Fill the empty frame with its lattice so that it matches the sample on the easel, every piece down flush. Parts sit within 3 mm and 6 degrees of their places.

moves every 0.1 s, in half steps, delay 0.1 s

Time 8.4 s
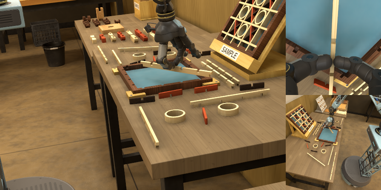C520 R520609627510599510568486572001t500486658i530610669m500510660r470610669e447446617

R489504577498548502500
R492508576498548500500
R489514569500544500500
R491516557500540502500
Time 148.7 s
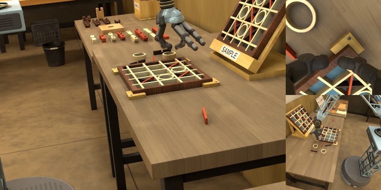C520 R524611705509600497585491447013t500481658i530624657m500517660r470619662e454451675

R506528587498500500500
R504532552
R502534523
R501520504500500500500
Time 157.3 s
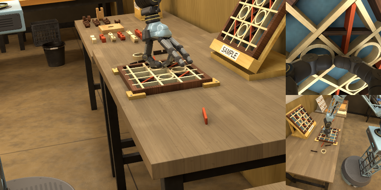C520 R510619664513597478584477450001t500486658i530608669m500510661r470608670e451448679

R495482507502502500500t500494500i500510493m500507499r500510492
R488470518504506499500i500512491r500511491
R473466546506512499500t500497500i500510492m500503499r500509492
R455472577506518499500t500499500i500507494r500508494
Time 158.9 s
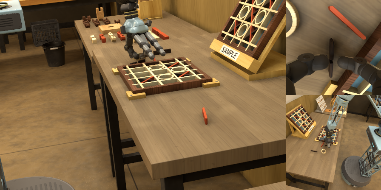C520 R487619703511599488563484424013t500480658i530625657m500517660r470625657e439444702

R500500500
hold
R500506500t500504500m500496500
R500516498t500505500m500495500
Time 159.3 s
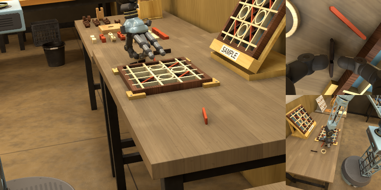C520 R487619704511599488563484424013t500480658i530625657m500517660r470625657e439444702

R500518498t500505500m500495500
Rt500504500m500495500
Rt500504500m500495500
R500500500t500504500m500495500
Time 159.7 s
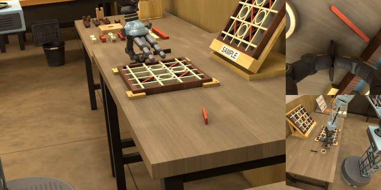C520 R487622703511599488563484424002t500486658i530625657m500511660r470625657e440446703

Rt500504500
Rt500500499m500497498r500499501
Rt500501498i500496503m500496497r500494505
Ri500494505r500493506
Rt500503498i500493506m500495497r500492506
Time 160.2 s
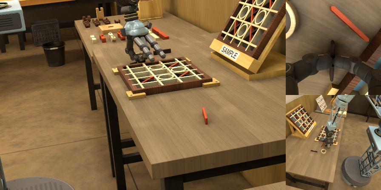C520 R487622703511599488563484424000t500486659i530624658m500510661r470623658e440446703

Ri500492506m500495498r500492506
R500496500i500492506r500492506
R500474500i500495504r500493505
R501450494500504500500i500495503
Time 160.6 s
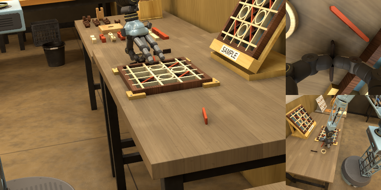C520 R487622703511599488563484424000t500486658i530614665m500509660r470614666e440446703

R515440464502526498500
R532448429504552499500i500498501r500498501
R545466403504566499500i500498501e515484430
R549482391502568498500e525498433
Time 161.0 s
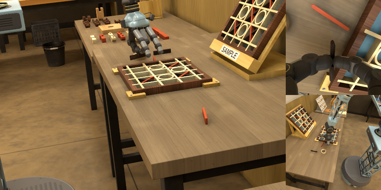C520 R491610694509599488543485411000t500486658i530610668m500509661r470608669e438437692

R549494389502568498500
R549498389503570496500
R549502389501568496500
R547504391501566496500
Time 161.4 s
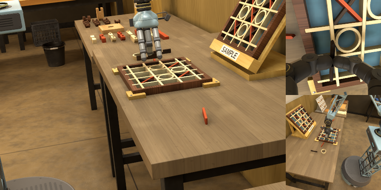C520 R500609673505599487501487401000t500486658i530608669m500509661r470608669e442439682

R546508399501562496500
R541512412501556496500
R528518440498540498500
R514524468498522498500
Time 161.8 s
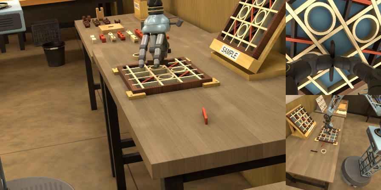C520 R509610652501599487457488411000t500486658i530608669m500509661r470608669e449444674

R505516487498510498500
hold
hold
R500500502
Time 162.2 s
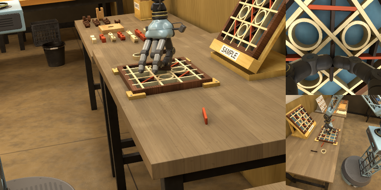C520 R511614648500599486447488416000t500486658i530608669m500509661r470608669e452448674

hold
R500502500
R498504500
R498506500
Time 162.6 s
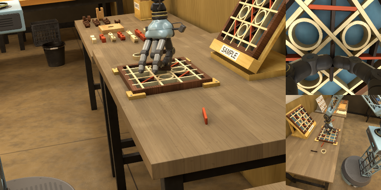C520 R511614648500599486447488416000t500486658i530608669m500509661r470608669e452448674

R498506500
R498506502
R496506501
R498506502e504502491
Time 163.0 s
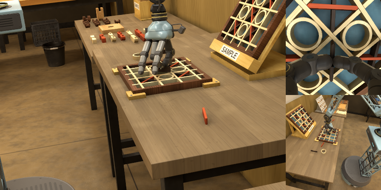C520 R510615648500599486447488416000t500486658i530608669m500509661r470608669e452448674

R500508500e504504489
R500510498e505506493
R500510498502500500500e507508497
R500508500e507506497
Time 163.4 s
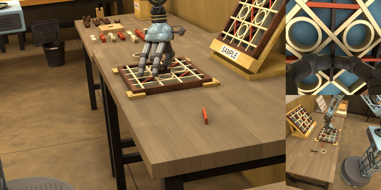C520 R510617648500599486447488416000t500486658i530608669m500509661r470608669e453449673

R500508498e507508497
R502508500500500502500e507508497
R502508500e505508497
R500506500e503506496
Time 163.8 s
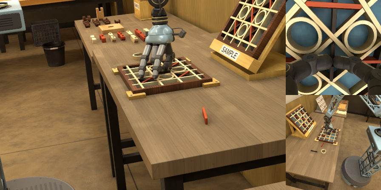C520 R510619648499599486447488416000t500486658i530608669m500509661r470608669e454451672

Re500502498
hold
R500500500
hold
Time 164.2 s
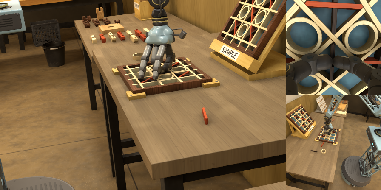C520 R510619648499599486447488416000t500486658i530608669m500509661r470608669e455451672

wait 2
R500498500t500502499m500498498
Rt500500499m500499500
R500496500t500499500m500501500
hold
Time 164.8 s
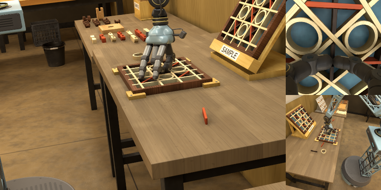C520 R510619648499599486447488416000t500486658i530608669m500509661r470608669e455451672

R500496500t500498500m500502500
R500494502t500496500i500507495m500506500r500508495
R499478508502496500500t500494500i500512492m500507500r500512492
R498462524502490500500t500496500i500512491r500513491
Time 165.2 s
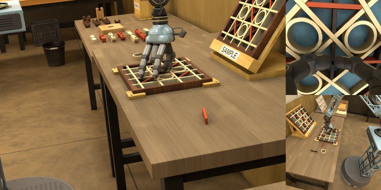C520 R510618648499599486447488416005t500484658i530611667m500513661r470612667e454451672

R499454561502480500500i500510493r500509493
R499460602500474500500i500506495r500506495
R499472626500470502500
R497484634502470502500m500500499r500502498
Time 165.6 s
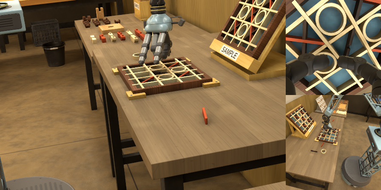C520 R510610663501599487461489409013t500481658i530624658m500517661r470623659e449444677

R497494632504468503500
R497500634502468502500
R497502636502470502500r500502498e488510555
R497500636502470502500r500503497e491510549
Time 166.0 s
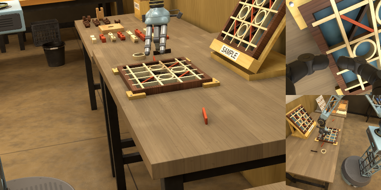C520 R510608691502599489483489402013t500481658i530625657m500517660r470622659e444444690

R497500634504470503500
R497502634504468503500
R497508636502468500500r500504496
R498512630502470500500
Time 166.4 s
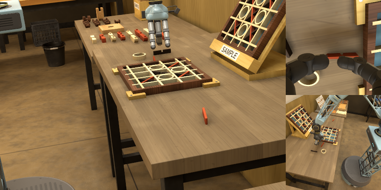C520 R509609719502600490505490401013t500480658i530624657m500517660r470622660e443447701

R497526613502474502500
R499538589502478502500
R500544553502484500500
R498540522502490500500e517530505
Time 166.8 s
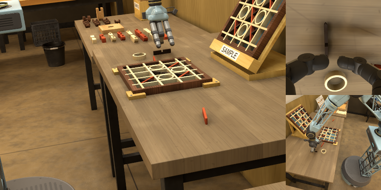C520 R509615741503600491523491403013t500480658i530624657m500517660r470622659e442456713

R500524502
hold
hold
hold
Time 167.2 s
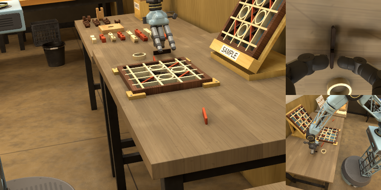C520 R509619743503600491526491404013t500480658i530624657m500517660r470622659e445460714

hold
hold
R500500498
hold
hold
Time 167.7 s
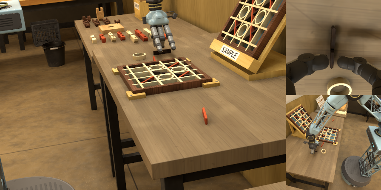C520 R509619742503600492526491404013t500480658i530624657m500517660r470622659e445460714

hold
R500510500t500502500m500499500r500503497
R500518498t500505500m500495500
R500516498t500505500
Rt500505500m500495500r500503497
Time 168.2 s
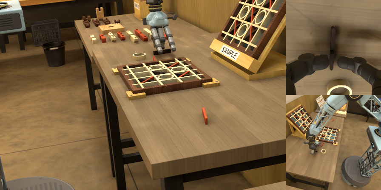C520 R509621742503600492526491404010t500482658i530624657m500516660r470622660e446461714

Rt500504500m500495500
Rt500504500m500495500
Rt500504500m500496500
Rt500500499m500499499
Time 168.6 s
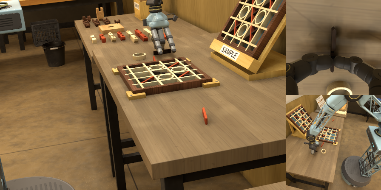C520 R510622742503600492526491404000t500487658i530624657m500510660r470621660e446462714

Rt500501498i500498502m500496497r500501499
Ri500495504r500499501
R500496500t500503498i500493506m500495498r500497502
R500474500i500494505m500496498r500497502
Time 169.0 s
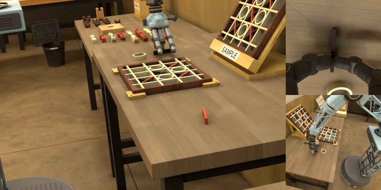C520 R510622742503600492526491404000t500486658i530623659m500509660r470619662e446462714

R498448491500502500500i500493505r500497502
R488436455500514500500r500495504
R473442416500528502500i500496503r500494504
R467462386499536504500i500495503
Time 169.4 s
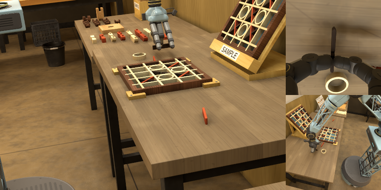C520 R508613739503600492522491403000t500486658i530614666m500509660r470616664e443455711

R461480374499538504500
R460494368499538504500r500497502e500462435
R460498368501538504500e505468432
R460500368501538504500i500499501e504472434
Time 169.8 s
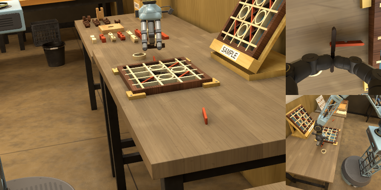C520 R499608711498600492492492401000t500486658i530609669m500509660r470609669e440442696

R457500370499536506500e504476436
R459502370499536504500
R459504370501536504500
R463508381501534504500
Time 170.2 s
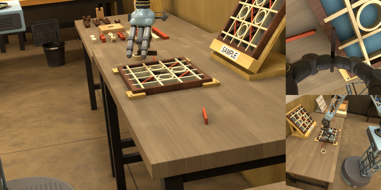C520 R492608687494600494470492405000t500486658i530608669m500509660r470608670e441438685

R466514398499530504500
R477524430500522502500
R489528459500514502500
R495518483
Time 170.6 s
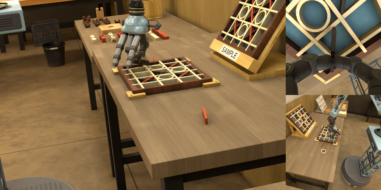C520 R485611666491600496450492414000t500486658i530608670m500509660r470608670e443438673

R499506496
hold
hold
hold
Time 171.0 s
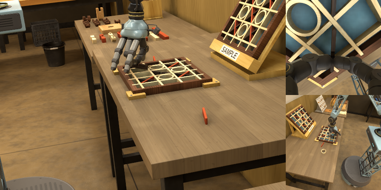C520 R484614664491599496448492415000t500486658i530608670m500509660r470608670e445439672

R502502502
R501504504
R502508502
R500508500
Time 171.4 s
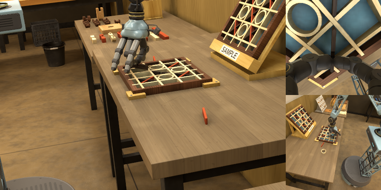C520 R484614664491599496448492415000t500486658i530608670m500509660r470608670e445440673

R500506498
R502504498
R502506498
R500508500
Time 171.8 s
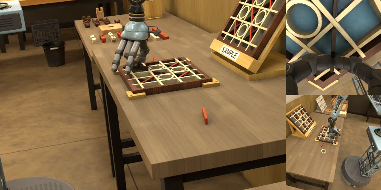C520 R484615664491599496448492415000t500486658i530608670m500509660r470608670e446441673

R500510500500500498500
R500510500
R498510500498500498500
R498510500498500498500
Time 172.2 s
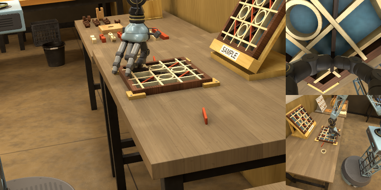C520 R485617664491600496448492415000t500486658i530608670m500509660r470608670e447442672

R498510502498500498500
R498510500498500498500
hold
hold
